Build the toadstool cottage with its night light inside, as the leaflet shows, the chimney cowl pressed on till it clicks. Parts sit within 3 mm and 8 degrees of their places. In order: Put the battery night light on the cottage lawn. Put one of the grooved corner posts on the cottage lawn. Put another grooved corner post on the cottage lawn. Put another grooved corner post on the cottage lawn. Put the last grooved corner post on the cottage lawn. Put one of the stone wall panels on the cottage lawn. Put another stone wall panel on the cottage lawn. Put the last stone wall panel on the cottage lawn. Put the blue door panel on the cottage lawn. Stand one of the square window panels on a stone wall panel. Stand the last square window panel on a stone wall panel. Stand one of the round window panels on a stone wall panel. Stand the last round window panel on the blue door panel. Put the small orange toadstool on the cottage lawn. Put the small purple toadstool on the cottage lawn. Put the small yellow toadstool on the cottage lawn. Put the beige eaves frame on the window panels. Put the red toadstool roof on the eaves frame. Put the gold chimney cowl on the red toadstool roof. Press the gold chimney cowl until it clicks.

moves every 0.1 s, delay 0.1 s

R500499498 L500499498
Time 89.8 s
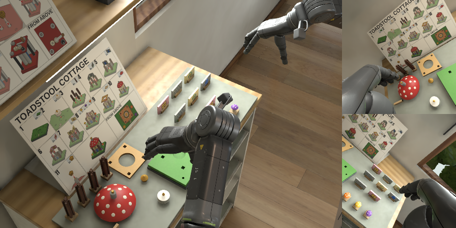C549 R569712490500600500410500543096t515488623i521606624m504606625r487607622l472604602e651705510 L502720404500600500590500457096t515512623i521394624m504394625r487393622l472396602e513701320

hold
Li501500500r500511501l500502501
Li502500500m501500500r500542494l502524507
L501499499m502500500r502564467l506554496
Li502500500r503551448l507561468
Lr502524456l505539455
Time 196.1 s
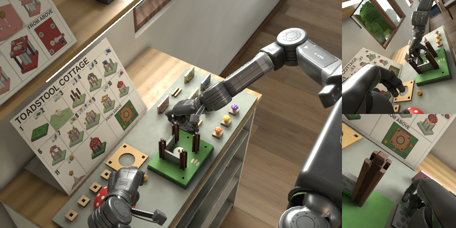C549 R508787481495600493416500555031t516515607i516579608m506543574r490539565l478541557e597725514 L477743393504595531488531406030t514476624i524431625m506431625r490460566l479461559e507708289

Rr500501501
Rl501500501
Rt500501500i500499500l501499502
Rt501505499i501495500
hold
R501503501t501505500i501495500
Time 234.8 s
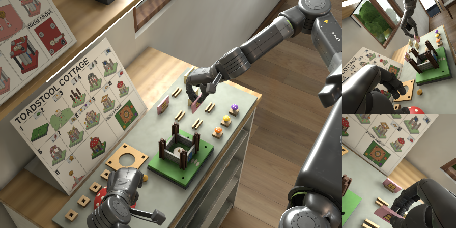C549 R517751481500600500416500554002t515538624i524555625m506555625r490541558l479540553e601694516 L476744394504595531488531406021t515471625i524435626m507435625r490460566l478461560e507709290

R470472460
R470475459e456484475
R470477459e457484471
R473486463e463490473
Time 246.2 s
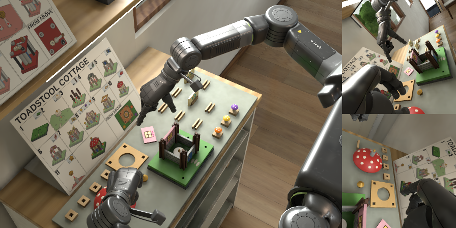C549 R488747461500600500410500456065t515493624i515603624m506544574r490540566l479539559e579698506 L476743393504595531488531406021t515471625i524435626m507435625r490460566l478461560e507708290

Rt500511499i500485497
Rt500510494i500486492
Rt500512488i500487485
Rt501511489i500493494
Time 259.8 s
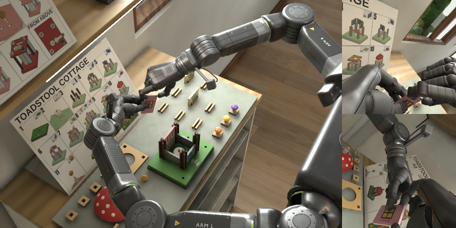C549 R484741474457590506419465453023t517521606i517573608m506545563r490543556l478542551e595703515 L479745471582538544552485416002t515462625i524446626m506445625r490460561l479461555e488724359

Rt499503499i501496499
Rt500501500i500499500
Rt500499500i500501500 Lr500499499l500499499
Rt500498500
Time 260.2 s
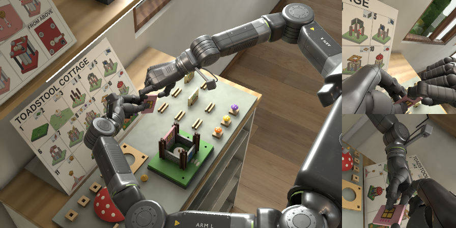C549 R484741474457590506419465453023t518521606i517573608m506545563r490543556l478542551e595703515 L479745471582538544552485416002t515462625i524446626m506445625r490459559l479460553e488724359

Rt499498500i500503500
Rt499497500i500503500 Li499505498r500499499
Rt499496501i499505501m500500502r500499501l500499501
Rm500499506r500497503l500498504
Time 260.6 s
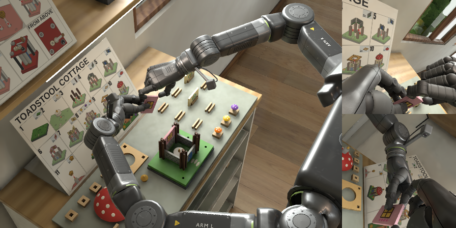C549 R484741474457590506419465453028t517517607i516577608m506545563r490543556l478541551e595703515 L479745471582538544552485416002t514463625i524447626m506445625r490458558l478459552e488724359

Rm500500506r500498506l500499503
Rm500500506r500499504l501499505
R502498499t499500500m500500505r500500503l501499504
R505491499m500499504r500500502l501499504
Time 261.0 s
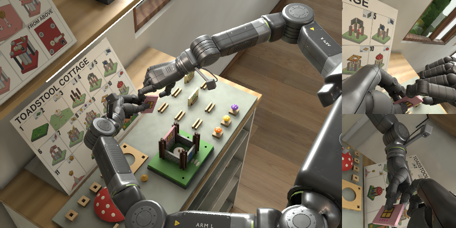C549 R484741474457590506419465453031t516515607i516579609m506544571r490540561l479539557e595703515 L479745471582538544552485416002t514463624i524447626m506445625r490458558l478459552e488724359

R508483498m500499503r500500502l500500502
R511478498r500500502l500500502
R513478498m500500501r500500502
R519483502499499499500r500500502
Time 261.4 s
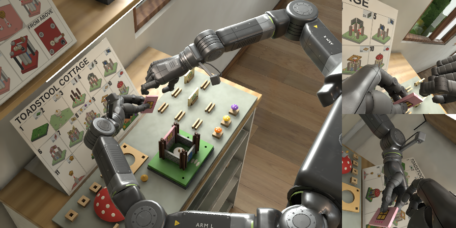C549 R488734474457590506419465453031t516515607i516579609m506543574r490540564l479539559e598699516 L479745471582538544552485416002t514463624i524447626m506445625r490458558l478459552e488724359

R527490508498499498500r500500502
R539499516496498497500e537500510
R548506521495497496500 L502499499500501501500
R552511524495496496500 L504497496501504505500
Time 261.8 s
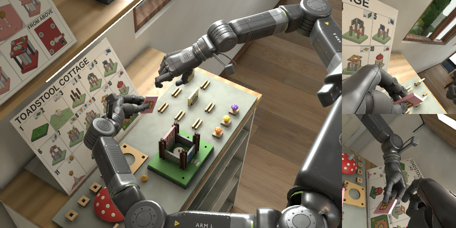C549 R502733480460592501419465452031t516515607i516579609m506543574r490540566l479539560e613699520 L479745471582538543551485416002t514463624i524447626m506445625r490458558l478459552e488724359

R553513524495496495500 L507496493501508509500
R552512525494496495500 L508495490501511513500e499491498
R552512524494496494500 L509495488502512514500e498491498
R552512524494496495500 L510494487502513515500e498491498
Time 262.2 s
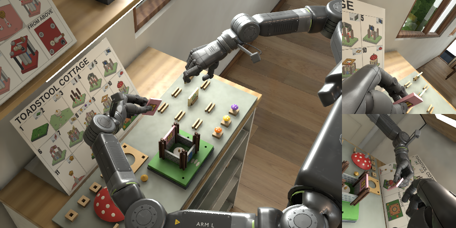C549 R524738490467594492420467450031t516515607i516579609m506543574r490540566l479539560e634705521 L482744467580550533541495409002t514463624i524447626m506445625r490458558l478459552e487721358

R550512523495497495500 L510495487502513515500e498492498
R545511521495497495500 L510494487502513515500
R536508516496497496500 L510495487502513515500
R520504509 L510495487502513515500
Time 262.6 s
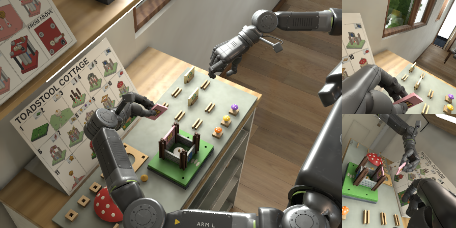C549 R542743498472595484420468449031t516515607i516579609m506543574r490540566l479539560e650708518 L486743462572566521524504403002t514463624i524447626m506445625r490458558l478459552e487718357

L510495487502513515500
L510494487502513515500
R500499498 L510495487502513515500t503491498
L511495487502513515500
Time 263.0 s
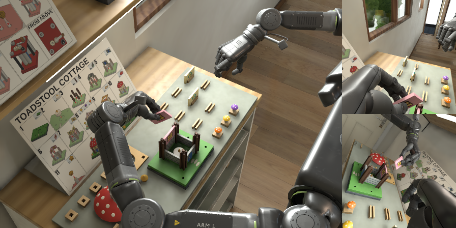C549 R543743499473595483420469449031t516515607i516579609m506543574r490540566l479539560e651708518 L489742457559580510504510401002t514463625i524447626m506445625r490458558l478459552e486715355

L512495487502513515500
L512495487502514515500e499488494
L511495486502513515500
L511495486502513515500
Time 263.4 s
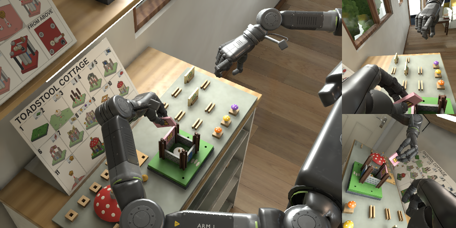C549 R544743499473595483420469449031t516515607i516579609m506543574r490540566l479539560e651708518 L493741452544590504486511402002t515462625i525446626m506445625r490458558l478459552e486712353

L512496486502513515500
L512497486502513515500
L511498486502513515500
L511499487502513515500
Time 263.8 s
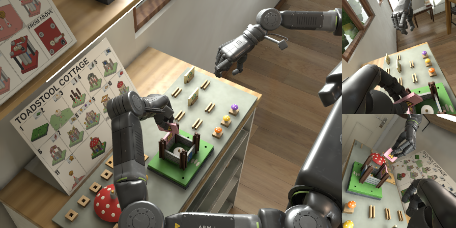C549 R544743499473595483420469449031t516515607i516579609m506543574r490540566l479539560e651708518 L497740446521598500464508407002t515462625i525446626m506445625r490458558l478459552e485708349

L510500488502513514500
L508502490502511513500
L507505491501510511500
L506511492501506507500
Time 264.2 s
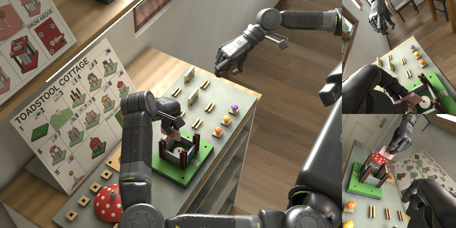C549 R544743499473595483420469449031t516515607i516579609m506543574r490540566l479539560e651708518 L500741443503600500448502415002t515462625i525446626m506445625r490458558l478459552e485706347

L504516493e500504494
L502513495
hold
L501500499
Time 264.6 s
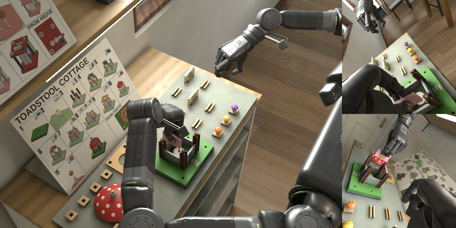C549 R544743499473595483420469449031t516515607i516579609m506543574r490540566l479539560e651707518 L501746441500600501446501416002t515462625i525446626m506445625r490458558l478459552e485707345

hold
hold
L501500499501496498500
L501502499501493496500
